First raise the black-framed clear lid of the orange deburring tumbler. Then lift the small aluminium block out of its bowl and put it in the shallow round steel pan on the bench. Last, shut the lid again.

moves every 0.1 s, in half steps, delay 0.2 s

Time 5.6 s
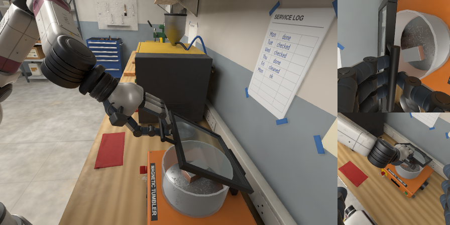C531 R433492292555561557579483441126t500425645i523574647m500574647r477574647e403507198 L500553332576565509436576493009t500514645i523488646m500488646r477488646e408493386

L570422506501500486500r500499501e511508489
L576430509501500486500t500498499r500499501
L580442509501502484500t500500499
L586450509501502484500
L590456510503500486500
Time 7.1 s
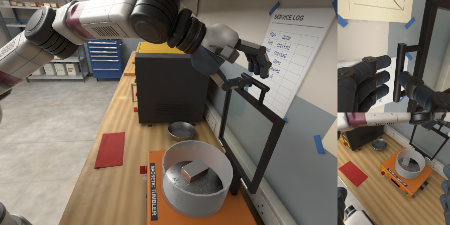C531 R433492291555561557579483441126t500425645i523574647m500574647r477574647e403508198 L545526337589545510455589495010t500515645i523487646m500487646r477487647e424514368

L476502497490488499500t500513500i500487500m500487500r500487500
L458502491484482501500t500522500i500479500m500480500r500480500
L446502493480478503500t500523500i500479500m500479500r500479500
L444506495478474505500t500517500
L446512495476472505500i500492500e482474501
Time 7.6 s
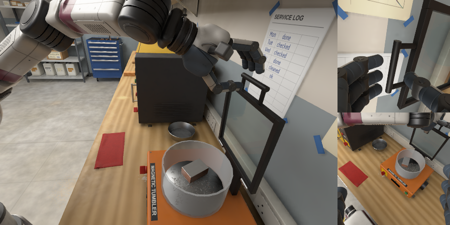C531 R433492291555561557579483441126t500425645i523574647m500574647r477574647e403508198 L537526336587546516457588481042t500530645i523470646m500470647r477470647e420507370

L452518493476470505500t500504500e486482497
L458522493476470505500e490490493
L462522494474470502500r500499500
L466528496474472504500
L474532498476472505500
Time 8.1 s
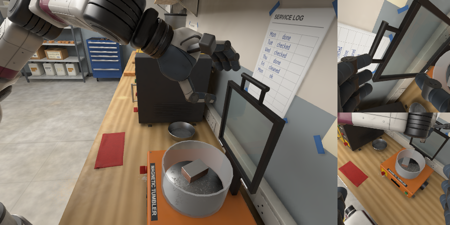C531 R433492291555561557579483441126t500425645i523574647m500574647r477574647e403508198 L524532335580554527465578448059t500539645i523462646m500463646r477463647e416502369

L478534499476470505500
L482538499476470505500
L486540499476472505500
L492544502476472503500
L496546504476472503500
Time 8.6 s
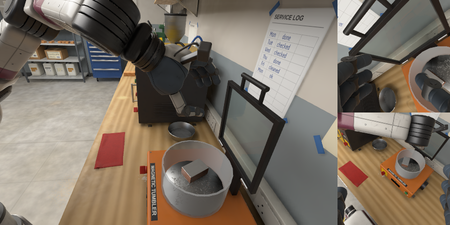C531 R433492291555561557579483441126t500425645i523574647m500574647r477574647e403508198 L519542335569564533479562424059t500539645i523462646m500463646r477462647e417503366

L500548504476472503500
L502552504476470505500e522534495
L504554504474470504500
L506556504474472502500
L508554504476472503500
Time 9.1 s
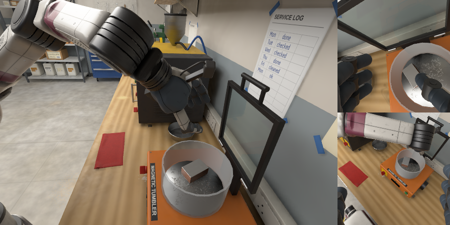C531 R433492291555561557579483441126t500425645i523574647m500574647r477574647e403507198 L519554336559573535498545410059t500539645i523462646m500463646r477462647e422510365

L506554504476472503500
L508554504476472503500
L508554506476472503500
L506554504476472505500
L506554504474472504500
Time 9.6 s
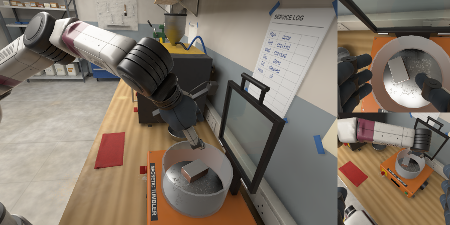C531 R433492292555561557579483441126t500425645i523574647m500574647r477574647e403507198 L520570337548582531524522405059t500539645i523462646m500463646r477462647e426519364

L506556504474472502500
L508554506476472503500e517540509
L506552506478474503500
L506548506480476503500
L504536502484480501500
